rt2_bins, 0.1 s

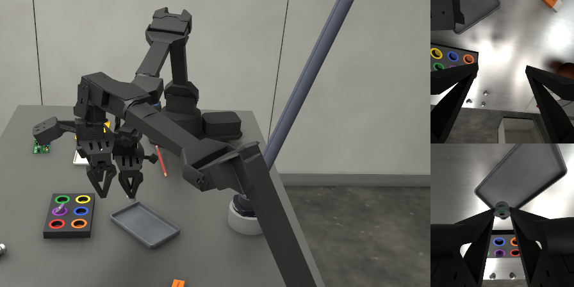R 276 -62 80, 0 0 -100, 12 99 0, 21. L 353 55 181, -1 8 -100, 0 100 8, 66. Camera 422 930 742, -29 -84 -47, -96 29 8

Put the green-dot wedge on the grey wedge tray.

0 127 128 122 128 128 128 192 128 128 128 128 128 128 0
